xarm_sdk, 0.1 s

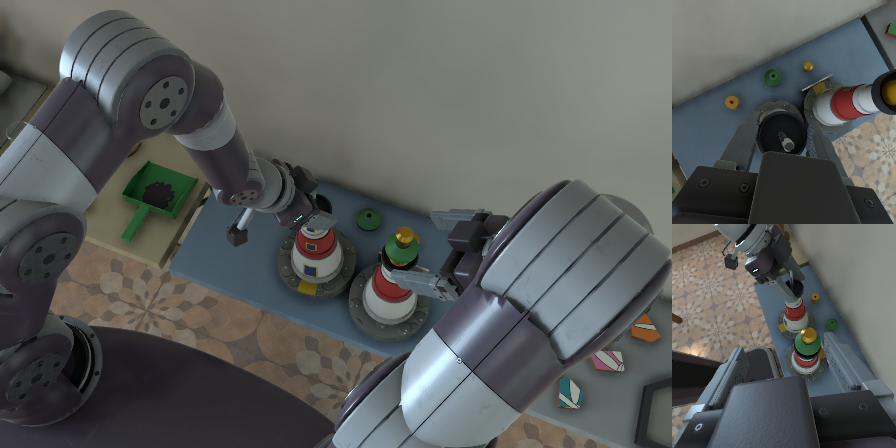R 387 -163 364, 13 72 -69, 98 -18 -1, 92. L 458 23 227, 41 -32 -85, -60 -80 0, 56. Base. Camera 34 -185 1098, 42 17 -89, 39 -92 0
right.set_servo_cartesian([387.4, -163.4, 363.5, -179.6, -46.7, 79.1])
right.set_gripper_position(830)
left.set_servo_cartesian([457.8, 23.0, 227.4, 179.8, -31.5, -37.1])
left.set_gripper_position(507)
base.move(0.0, 0.0, 0.0)

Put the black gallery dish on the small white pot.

right.set_servo_cartesian([387.4, -163.3, 363.6, -179.6, -46.6, 79.1])
left.set_servo_cartesian([457.6, 23.0, 226.6, 179.8, -31.5, -37.1])
left.set_gripper_position(400)
base.move(0.2, -0.1, 0.0)
